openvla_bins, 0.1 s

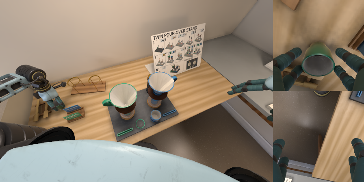R 433 38 355, 0 53 85, -63 -65 41, 112, tips 19 -66 131, 19 66 132, -19 66 132, -19 -66 131. L -471 73 565, -14 65 75, 71 59 -38, 58, tips 19 37 131, 19 -37 131, -19 -37 131, -19 37 131. Base. Head 12 57. Camera 1341, 0 -54 -84

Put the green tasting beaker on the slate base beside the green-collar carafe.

128 128 128 128 128 128 254 128 128 128 128 128 128 128 128 128 128 128 128 128 128 128 128 128 128 128 128 125 128 128 130 128 128 130 128 128 125 128 128 128 128 128 128
